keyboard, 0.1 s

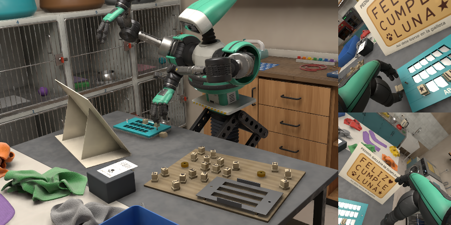R -254 242 1793, 0 100 0, -83 0 -56, 96, tips 15 -12 123, 21 106 124, 4 106 125, -13 107 122, -28 104 102. L -76 588 1694, -1 100 0, 64 1 77, 36, tips 15 -22 124, 23 -72 125, 7 -73 126, -10 -41 65, -22 -39 59. Base. Camera 667, -2 32 95, 100 6 0

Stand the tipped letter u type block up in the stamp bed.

L> d1 f1 s1 x1
